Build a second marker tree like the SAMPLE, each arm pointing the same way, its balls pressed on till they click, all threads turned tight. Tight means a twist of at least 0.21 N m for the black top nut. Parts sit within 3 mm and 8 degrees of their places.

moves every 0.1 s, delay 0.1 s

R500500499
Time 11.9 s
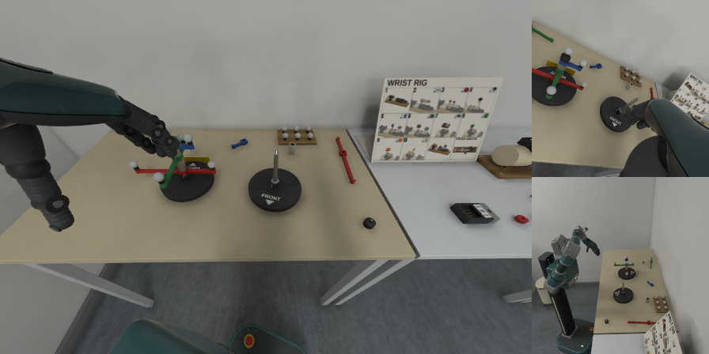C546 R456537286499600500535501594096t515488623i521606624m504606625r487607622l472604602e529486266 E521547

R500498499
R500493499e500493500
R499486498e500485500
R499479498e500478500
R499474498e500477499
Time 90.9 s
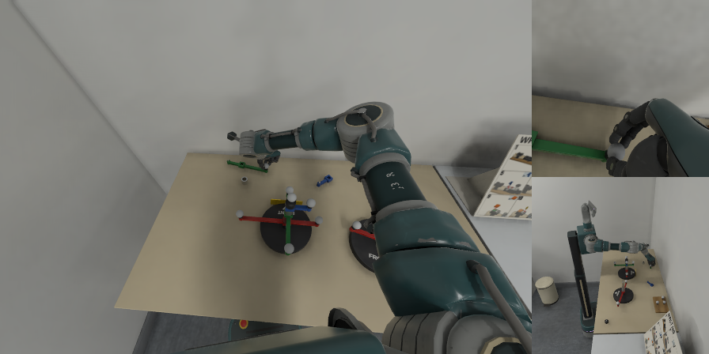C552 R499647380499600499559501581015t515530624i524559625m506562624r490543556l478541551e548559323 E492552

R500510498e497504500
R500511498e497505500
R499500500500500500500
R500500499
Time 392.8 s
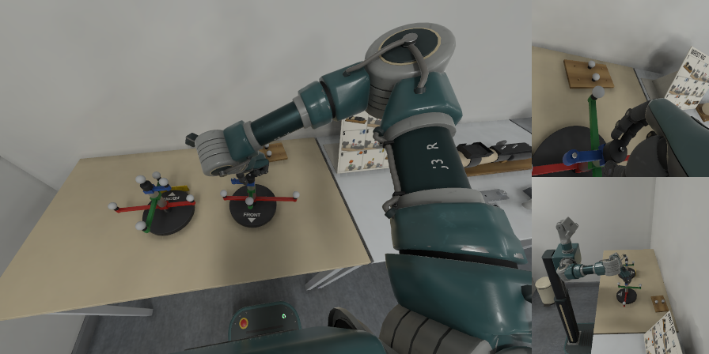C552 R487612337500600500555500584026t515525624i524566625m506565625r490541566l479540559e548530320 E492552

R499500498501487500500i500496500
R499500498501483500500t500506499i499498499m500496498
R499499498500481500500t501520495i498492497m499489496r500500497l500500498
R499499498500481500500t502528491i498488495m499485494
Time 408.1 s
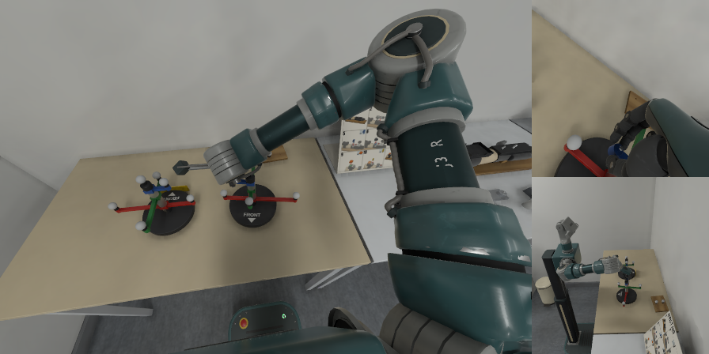C552 R473616337500600500490500599013t516533624i523561625m506559625r490540566l478539559e548527319 E492552

Rt499500500i500495500m500501500
Rt500502499i500499500m500498499
Rt501507498i499497499m500494499r500500499
Rt501513496i499496498m499493497r500500497l501500497
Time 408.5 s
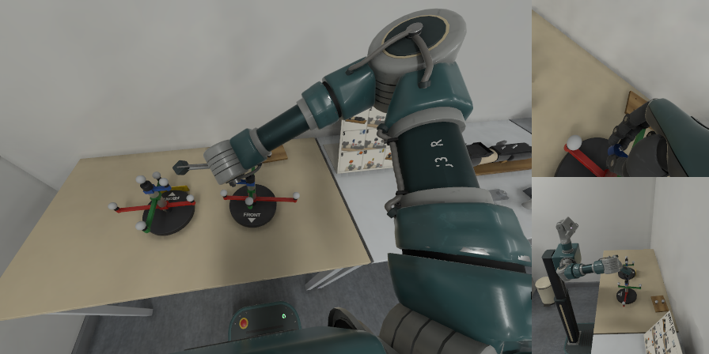C552 R473616337500600500490500599010t515533625i524558626m507559626r490540566l478539559e548527319 E492552

hold
Ri499495498m499494497r500500497
Rr500500497l501500498
Rm500493497l501500498
Rr500500497l500500498
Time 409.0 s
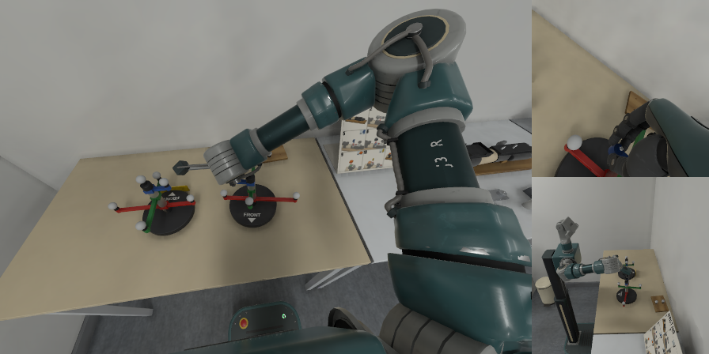C552 R473616337500600500490500599008t515535624i524557625m506558625r490540562l479539555e548527319 E492552

Rt501512496r500501497l500500498
Rl500500498
Rt502513496i499494498r500501497l500501498
R499499498
R499499497m500492497r500501498l500501498
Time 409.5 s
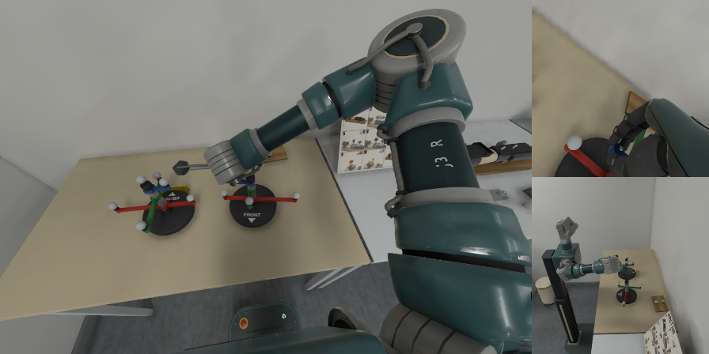C552 R473616337500600500490500599008t515535624i524557625m506558625r490540558l478540553e548527319 E492552

R499499496l500501499
hold
Rt501514496r500502499
Ri498493497m499491496
Rt502514495
hold
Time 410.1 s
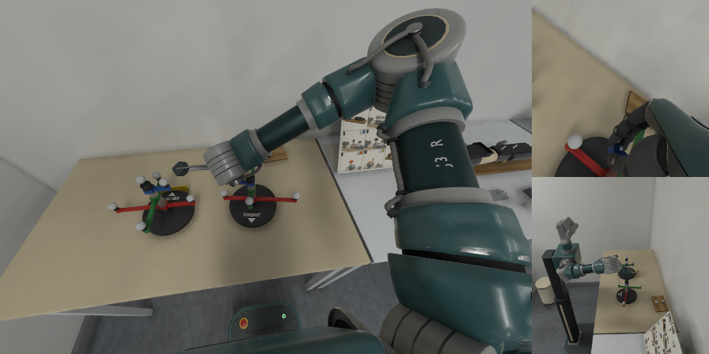C552 R473616336500600500490500599007t515535624i523557625m506559626r490543556l478541551e548527318 E492552

hold
R500500497
hold
R499499497
hold
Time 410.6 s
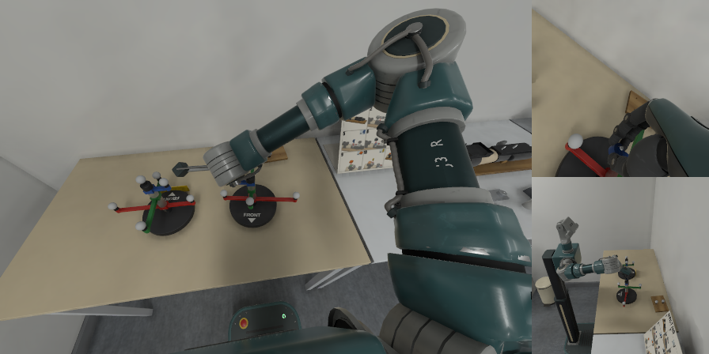C552 R473616336500600500490500599007t515535624i523557625m506559626r490543556l478541551e548527318 E492552

hold
Rt502511497i499495498m500493497
Rt501504499i500498499m500497499
Rt500499500i500501500m500501500
Rt500499500i500501500
Rt500498500i500502500m500502500
Rt500498500i500502500m500502500
Rt500495500i500506500m500506499r500499501l500499501
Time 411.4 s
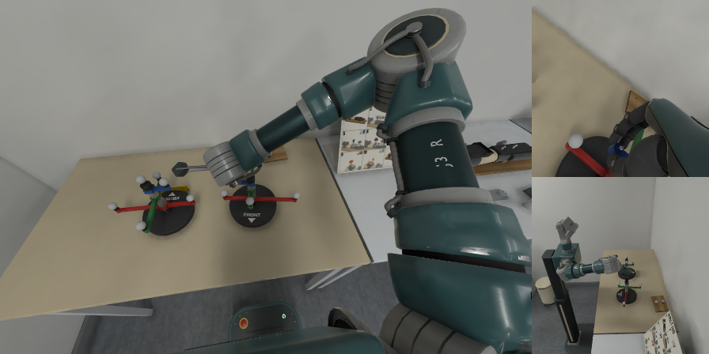C552 R473616336500600500490500599012t514533624i524560625m507562626r490543556l478541551e547527319 E492552

Rt500490500i500511500m500512499r500499502l500499504
Rt501489500i500511500m500511499r500498506l500499503
Rr500499504l501499506
Rm500502500r500497504
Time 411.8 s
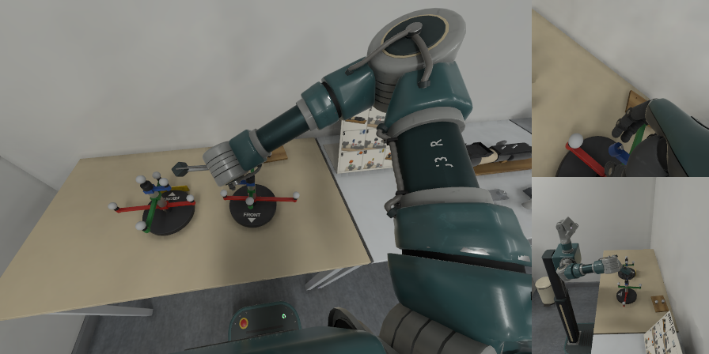C552 R473616336500600500490500599034t515523624i524571625m507573625r490541560l478540555e547527319 E492552

R500500498i500501500r500498503l501499504
Rm500499500r500499503
hold
R499499499
Rr500501501
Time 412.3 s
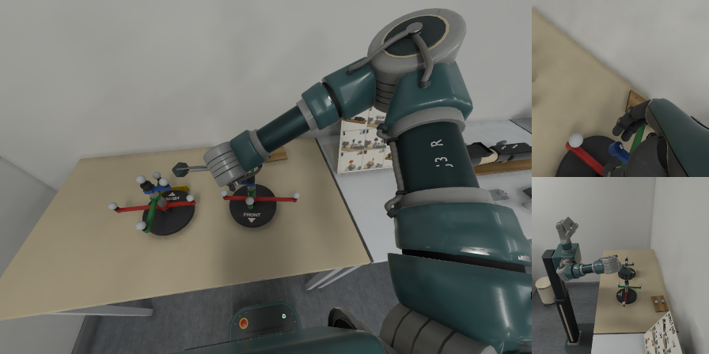C552 R473616336500600500490500599037t515521624i524573625m507573625r490539564l479539559e548527319 E492552

R499497499
R499488499r500501501
R500478499500499500500
R504468499500492500500
R509466499500483499500
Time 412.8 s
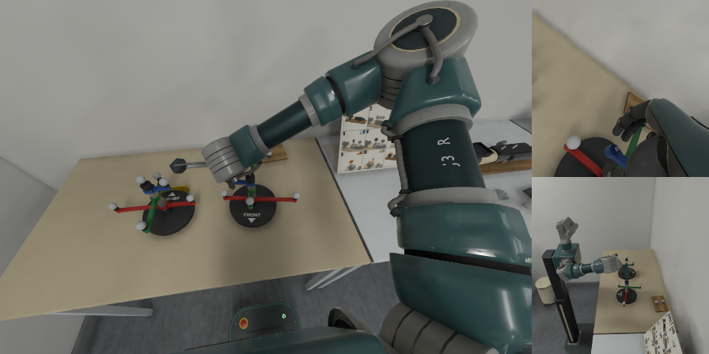C552 R473612336500600500489500599037t515521624i524573625m507573625r491540565l479539559e549524318 E492552

R515470499500474499500e544484482
R517478500500468500500e549491481
R519484500500465500500
R518489499500465500500
